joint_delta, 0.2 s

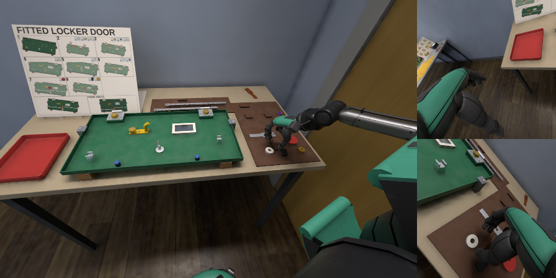R joints 96 112 -109 114 77 -36 8, 375 -501 53, 0 0 -100, 100 -3 0, 42, tips 15 18 125, 24 75 125, 6 75 126, -10 40 66, -21 39 60. L joints 70 106 -49 131 78 -73 51, 399 399 260, 1 -1 -100, -94 -34 -1, 96, tips 15 12 123, 21 -106 124, 4 -106 125, -13 -107 122, -28 -104 102. Torso joints 266. Base. Head -30 40. Camera 118 -42 497, 60 -38 -70, -49 -87 5

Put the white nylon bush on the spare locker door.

R495497492502487511512500t500500500i500500500r500500500l500500501 E500500
